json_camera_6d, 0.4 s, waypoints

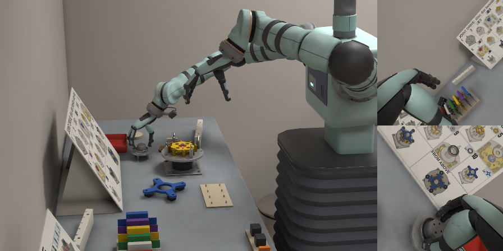R -164 67 2196, 0 94 34, -96 9 -27, 44, tips 13 11 105, 18 68 106, 3 67 106. L 46 -67 1531, -1 94 34, 99 -3 11, 81, tips 13 10 103, 18 -89 104, 3 -90 105. Base. Camera 859, 0 -94 -34
{"right": {"position": [-0.164, 0.067, 2.196], "rotation": [0.281, 0.325, -0.903, -0.960, 0.090, -0.266], "gripper": 0.044, "thumb": [0.013, 0.011, 0.105], "index": [0.018, 0.068, 0.106], "middle": [0.003, 0.067, 0.106]}, "left": {"position": [0.046, -0.067, 1.531], "rotation": [-0.112, -0.337, 0.935, 0.994, -0.033, 0.107], "gripper": 0.081, "thumb": [0.013, 0.010, 0.103], "index": [0.018, -0.089, 0.104], "middle": [0.003, -0.090, 0.105]}, "base": [0.000, 0.000, 0.000]}

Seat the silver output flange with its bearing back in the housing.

{"right": {"position": [-0.164, 0.068, 2.197], "rotation": [0.280, 0.327, -0.903, -0.960, 0.090, -0.266], "gripper": 0.031, "thumb": [0.013, 0.019, 0.105], "index": [0.018, 0.060, 0.106], "middle": [0.003, 0.058, 0.106]}, "left": {"position": [0.046, -0.067, 1.531], "rotation": [-0.112, -0.338, 0.935, 0.994, -0.032, 0.107], "gripper": 0.081, "thumb": [0.013, 0.010, 0.103], "index": [0.018, -0.089, 0.104], "middle": [0.003, -0.090, 0.105]}, "base": [0.000, 0.000, 0.000]}
